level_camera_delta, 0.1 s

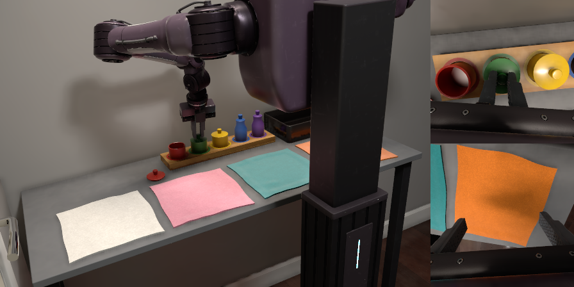R 400 492 1344, -5 100 -2, 77 5 64, 110. L -96 558 1344, -7 97 25, 96 0 26, 15. Base. Camera 646, -3 41 91, 100 7 0

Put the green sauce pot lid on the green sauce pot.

R500500500500500500500 L500500500500500500516 B500500500
